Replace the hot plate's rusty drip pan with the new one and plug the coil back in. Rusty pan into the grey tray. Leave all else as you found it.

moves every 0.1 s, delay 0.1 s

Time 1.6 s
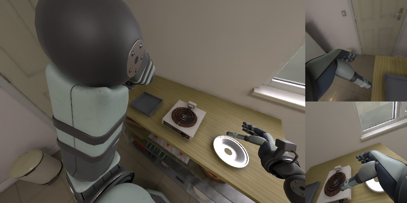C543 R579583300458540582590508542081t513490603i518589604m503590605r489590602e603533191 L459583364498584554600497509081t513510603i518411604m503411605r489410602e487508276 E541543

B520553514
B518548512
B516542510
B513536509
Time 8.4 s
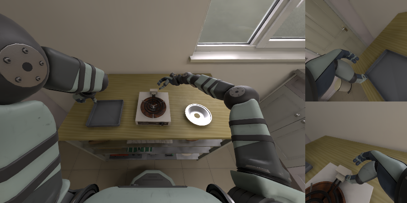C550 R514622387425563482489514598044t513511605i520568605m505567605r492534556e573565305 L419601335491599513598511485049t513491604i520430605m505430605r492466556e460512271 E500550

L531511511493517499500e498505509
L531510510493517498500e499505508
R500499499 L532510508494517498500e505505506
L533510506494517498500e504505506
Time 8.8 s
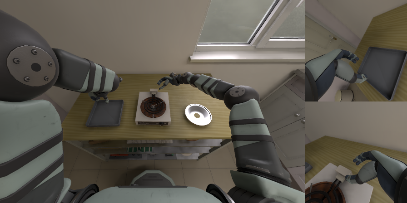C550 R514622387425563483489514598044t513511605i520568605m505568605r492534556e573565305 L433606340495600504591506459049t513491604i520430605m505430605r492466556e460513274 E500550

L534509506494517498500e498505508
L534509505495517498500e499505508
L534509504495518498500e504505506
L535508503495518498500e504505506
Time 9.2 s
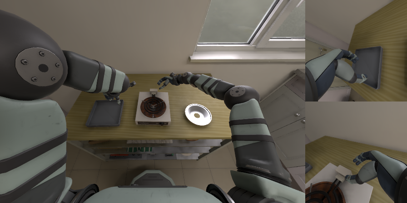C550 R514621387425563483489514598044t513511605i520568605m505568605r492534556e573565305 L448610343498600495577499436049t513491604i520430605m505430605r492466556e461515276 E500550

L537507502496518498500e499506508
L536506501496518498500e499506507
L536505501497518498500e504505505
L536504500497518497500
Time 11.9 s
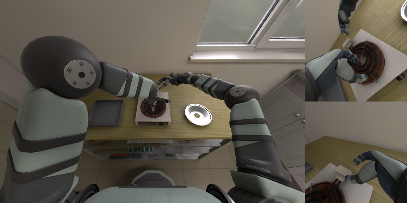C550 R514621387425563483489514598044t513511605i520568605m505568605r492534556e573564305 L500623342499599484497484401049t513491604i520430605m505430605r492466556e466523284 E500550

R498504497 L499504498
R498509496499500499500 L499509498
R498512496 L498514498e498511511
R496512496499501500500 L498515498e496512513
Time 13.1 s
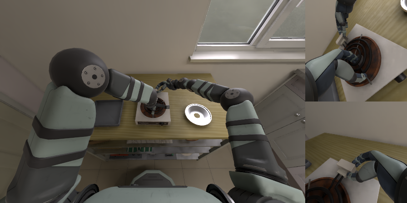C550 R510630385425564483490515598027t513520605i520560605m505559606r492534556e571568306 L500634342499599484497484401041t512488605i520435606m505435605r492466556e466530290 E500550

Rt501513496i499492498m500493497 Lt500495500m500499500
Rt501517495i499490498m500491497r500500497 Lt501493499i500502499m500502499r500500499
Rm500491497 Lt501485498i499505499m500506498r500500497
Rt501516495i499490498m500490497r500500498 Lt502479496i499509498m500510497
Rr500500498
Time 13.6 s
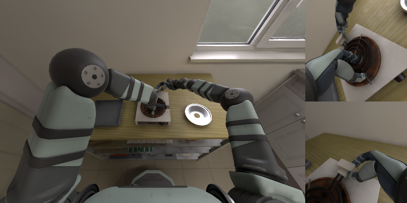C550 R510630385425564483490515598023t513523604i520558605m505559605r492534553e571568306 L500634342499599484497484401037t513487604i520438605m505437605r492466554e466530290 E500550

Rr500500498 Lt502479495i499510498m499511497r500500498
Rt502516495m499490497r500500498 Lr500500498
Lr500500498
Rr500500498 L498501498t501480496m500510497r500500498
L498501496
L498501494501500501500t501482497i499508499m500509498r500500498
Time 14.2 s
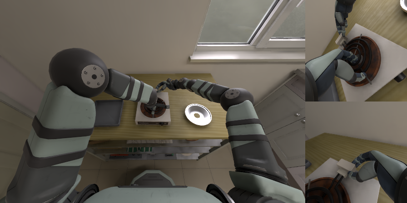C550 R510630384425564483490515598022t513523604i520558605m505558605r492534550e571568306 L500634342499599483497483402035t513486604i520439605m505438605r492466551e466530290 E500550

Rt501515496i499491498m500491498r500501498 L498501491t501484497r500500498
L498501488t501487498i499507499m499508498r500499498
Rt501514496i499492498m500492497 L499501489t501490499i500506499m500507498
Rt501512496i499493498m499492497r500501499 L499501490t501493499i500504499m500505498
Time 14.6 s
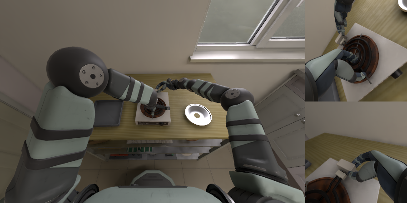C550 R510630384425564483490515598023t513523604i520558605m505558605r492535548e572568306 L500634339498599483497483402034t512485604i520439605m505437606r492466548e466528289 E500550

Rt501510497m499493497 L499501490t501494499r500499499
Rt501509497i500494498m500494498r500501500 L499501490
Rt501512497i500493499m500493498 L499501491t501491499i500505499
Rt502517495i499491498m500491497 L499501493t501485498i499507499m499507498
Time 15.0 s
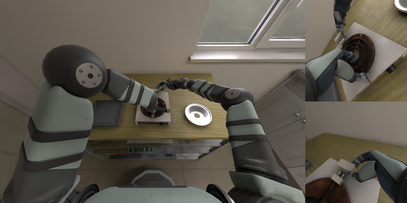C550 R511630384425564483490515598023t513522604i519558605m505558605r492536547e572568306 L500634336499599483497483401035t512486604i520439605m506438605r492465547e466527288 E500550

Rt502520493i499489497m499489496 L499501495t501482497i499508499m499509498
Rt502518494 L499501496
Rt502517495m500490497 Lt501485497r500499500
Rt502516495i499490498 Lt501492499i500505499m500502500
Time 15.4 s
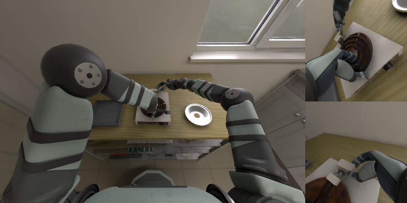C550 R511630384425564483490515598022t513523604i520558605m505558605r492536547e572568306 L500634334498599483497483401027t512481604i520441605m505443604r492464547e467527287 E500550

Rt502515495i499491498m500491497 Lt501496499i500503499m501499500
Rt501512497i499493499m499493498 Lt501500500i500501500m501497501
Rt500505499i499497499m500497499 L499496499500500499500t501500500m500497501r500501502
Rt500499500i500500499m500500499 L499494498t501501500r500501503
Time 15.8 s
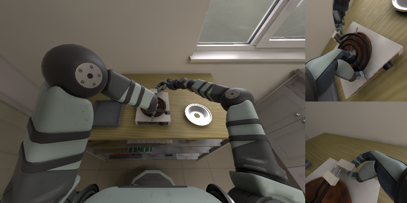C550 R510630384425564483490515598023t513523604i520558605m505558605r492536547e572568306 L500634334498599483497483401025t512480604i520442605m505443604r492464547e467527287 E500550

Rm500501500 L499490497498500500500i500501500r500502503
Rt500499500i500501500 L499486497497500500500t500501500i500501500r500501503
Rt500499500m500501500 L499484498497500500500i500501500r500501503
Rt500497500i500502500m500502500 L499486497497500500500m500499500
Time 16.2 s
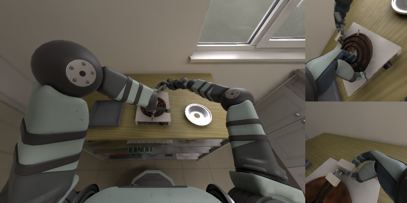C550 R510630384425564483490515598026t513521604i520559605m505560605r492536547e572568306 L500631333499598480497480402030t512483604i520441605m505441605r492465550e465525286 E500550

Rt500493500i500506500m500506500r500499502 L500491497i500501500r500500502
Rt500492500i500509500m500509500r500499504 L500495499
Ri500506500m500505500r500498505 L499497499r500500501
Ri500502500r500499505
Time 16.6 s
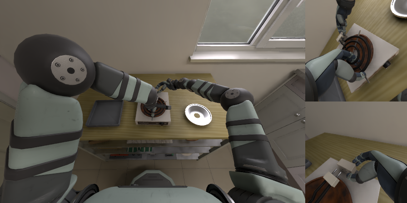C550 R510630384425564482490516598037t513516604i520565605m505565605r492535549e572568306 L500627333498597477497477403032t512484604i520440606m505440605r492466553e464523285 E500550

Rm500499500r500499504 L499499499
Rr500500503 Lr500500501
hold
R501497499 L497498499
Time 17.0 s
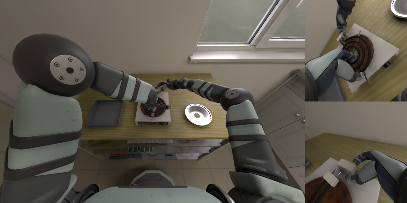C550 R510630384425564482490516598042t513513604i520567605m505567605r492534555e572568306 L500627333498597477497477403032t512484604i520440606m505440605r492466554e463523285 E500550

R502495499 L493496500
R506490500 L482491502
R508486500 L471486504
R509483499501499499500 L462487506500499500500
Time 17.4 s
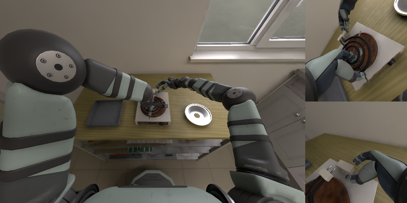C550 R512627385425563483490515598042t513513604i520567605m505567605r492534555e572567305 L494624334498597477497477403032t512484604i520440606m505440605r492466554e460521284 E500550

R509483495502497497500t500501500i500499500m500499500 L457492507499499500500
R508485489505494494500t500505500i500495500m500495500 L455495508
R505489482507492492500i500492500 L455497508500499500500
R502492477508490491500i500495500m500495500 L455497507
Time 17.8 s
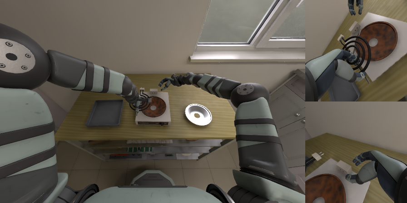C550 R516621382430569481485511598037t513515604i520564605m505564605r492534555e576560303 L476621338499597476498476403032t512484604i520440606m505440605r492466554e448518283 E500550

R501495474509488490500t500504500i500495500m500495500 L456497507500499500500
R500497473509488489500i500496500m500495500 L455497508
R500499473509488489500t500503500i500497500 L455497508500499501500
R500500473509488489500t500501500i500499500m500499500 L455497508
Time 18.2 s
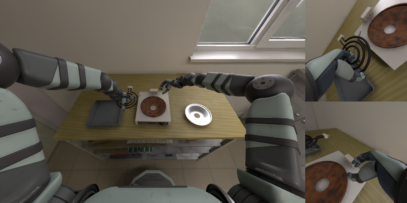C550 R517620371445581481469502595027t513519604i520558605m505558605r492534555e579550300 L456620342499597475500475403032t512484604i520440606m505440605r492466554e435518282 E500550

R501501473509488489500t501512497i499494499m500494498r500500499e501484492 L456498508500499500500
R501501473509488489500t500501500i500499500m500499500r500500501 L457497508500499500500
R501501473509488489500t500505499i500497499m500497499r500499500 L456497507
R501501473509488489500t499496502i500503501m500503501r500500501 L456497507500499500500
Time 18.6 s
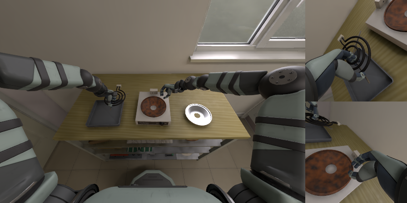C550 R518621359463592484451495587018t513525603i520555605m505555604r492534555e580541295 L437619346499597474501474403032t512484604i520440606m505440605r492466554e425520280 E500550

R501502473509489489500 L456498507
R500504473509488489500 L456498508500499501500
R500506474509488489500t500499500i500501500 L457497508500499501500
R501509475509488490500 L456497508
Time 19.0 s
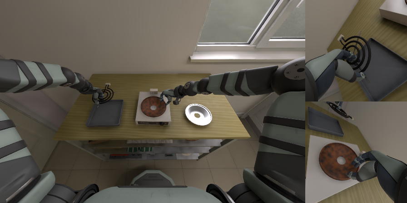C550 R519622348481598493435493576023t513522605i520557606m505557605r492534556e578533291 L418618350499596473502473404032t512484604i520440606m505440605r492466554e417523279 E500550

R501510476508489490500 L456497507500499500500
R501513481506492492500 L457497507
R501515487504495495500 L457497508501498501500
R501515493502497498500 L458497508
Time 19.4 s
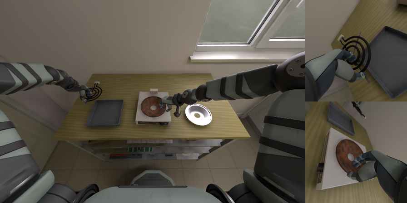C550 R519628340495600502424495565023t513522604i520557605m505557605r492534556e574529289 L398618354500596473503473404032t512484604i520440606m505440605r492466554e411528280 E500550

R501514498 L461497507500499500500
R501510499 L469497505
R501506499 L478497503
R501502498 L488497501
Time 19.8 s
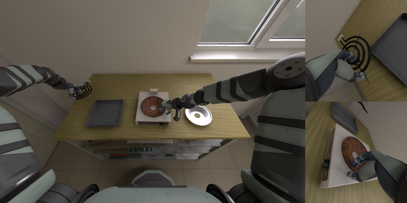C550 R519633339496600503423495563023t513522604i520557605m505557605r492534556e574532292 L382617357500596472505472404032t512484604i520440606m505440605r492466554e406535283 E500550

L496497499
hold
L501498499
hold
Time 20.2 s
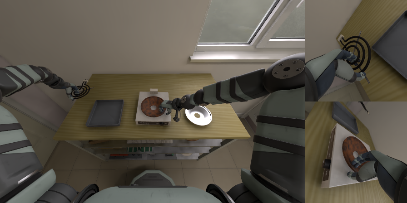C550 R519634339496600503423495563023t513522604i520557605m505557605r492534556e573533292 L380617357500596473505473404032t512484604i520440606m505440605r492466554e405537283 E500550

hold
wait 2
R502500499 L502498498
R503500499 L504497498
hold
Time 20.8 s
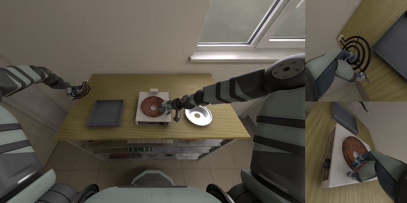C550 R519634339496600503423495563023t513522604i520557605m505557605r492534556e574533292 L380617357500596473505473404032t512484604i520440606m505440605r492466554e405537283 E500550

L502498498
hold
hold
R499499497499500498500
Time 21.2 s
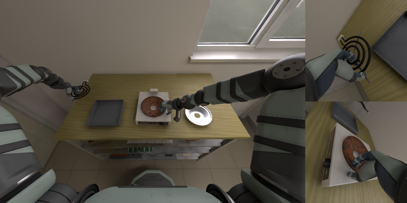C550 R520634339496600503423495563023t513522604i520557605m505557605r492534556e574533292 L380617357500596473505473404032t512484604i520440606m505440605r492466554e405537283 E500550

R499499495497500496500
R502499494498500497500
R506499494
R509499493500500500500
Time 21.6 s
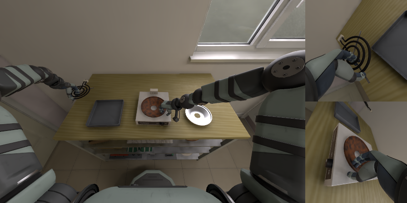C550 R520634337500600500423500564023t513522604i520557605m505557605r492534556e572531292 L380617357500596473505473404032t512484604i520440606m505440605r492466554e406537283 E500550

R509499493e509501498
R508499494m500499500
R508498494i500498500
R509494493500500501500m500497500
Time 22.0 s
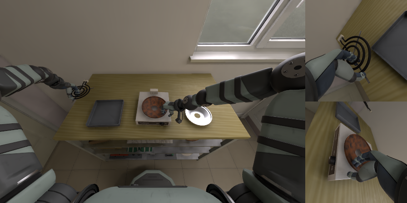C550 R523633335500600500423500563025t513522604i520559606m505560606r492534556e575531290 L380617357500596473505473404032t512484604i520440606m505440605r492466554e406537283 E500550

R510491492502500502500m500496499
R510490492503500504500i500498499
R508490494505500506500
R505493496507500509500
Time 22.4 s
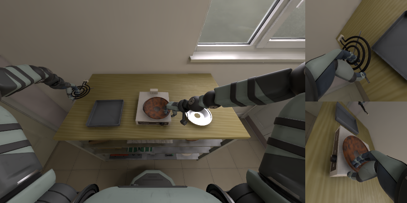C550 R526629332495600504423494563022t513522604i520556605m505556605r492534556e580529286 L380617357500596473505473404032t512484604i520440606m505440605r492466554e405537283 E500550

R503495498509500511500i500501500
R503497499511500513500
R502499498512500515500m499500500
R501500498512500515500
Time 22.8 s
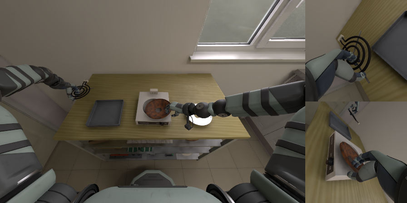C550 R526627332478596518426471561022t513522604i520557605m505556605r492534556e592535284 L380617357500596473505473404032t512484604i520440606m505440605r492466554e405537283 E500550

R501502499512500514500m500501500
R500503499512500515500
R499503499512500515500
R498503500511499514500
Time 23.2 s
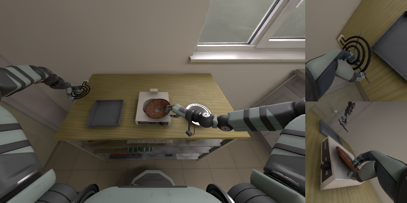C550 R525628333458584535436445553023t513522604i520557605m505557605r492534556e604551283 L380617357500596473505473404032t512484604i520440606m505440605r492466554e405537283 E500550

R496503501511499513500
R495504502509500510500
R495505503506500507500
R496506501503500504500
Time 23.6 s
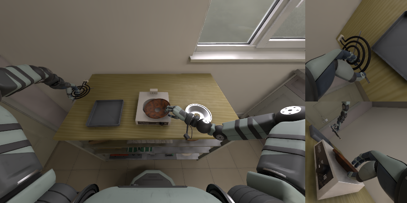C550 R523629335445570546446428544023t513522604i520557605m505557605r492534556e606567285 L380617357500596473505473404032t512484604i520440606m505440605r492466554e405537283 E500550

R497505499502500502500
R499503499501500501500
hold
hold
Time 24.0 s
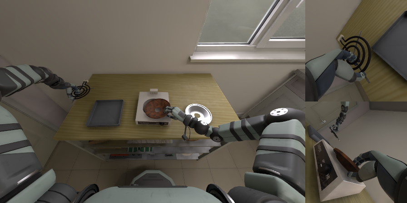C550 R522631335443567547448426542023t513522604i520557605m505557605r492534556e605572287 L380617357500596473505473404032t512484604i520440606m505440605r492466554e405537283 E500550

hold
R502499499
Rt500502500m500499500
R503497498t500505500i500497500m500496500
R503496499
R502496499t500505500i500496500m500495500
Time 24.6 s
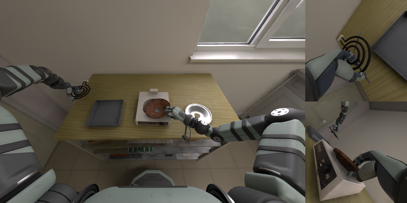C550 R522631335443567547448426543021t513523604i520557605m505556605r492534556e606572287 L380617357500596473505473404032t512484604i520440606m505440605r492466554e405537283 E500550

R500497500t500504500i500496500m500495500
R500497500t500504500m500495500
Rt500504500i500496500m500495500
R500498499t500504500i500496500m500495500
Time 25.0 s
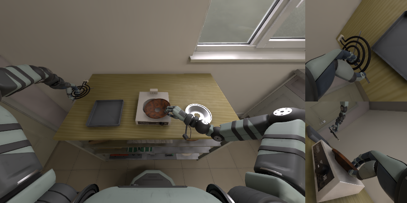C550 R522630335443567547448426543010t513529605i520552605m505550605r492534556e606570287 L380617357500596473505473404032t512484604i520440606m505440605r492466554e405537283 E500550

R500498499t500504500i500496500m500495500
R500498499t500501500i500496500m500495500
R500497499t500499500i500496501m500500499
R500494499i500496500m500501499
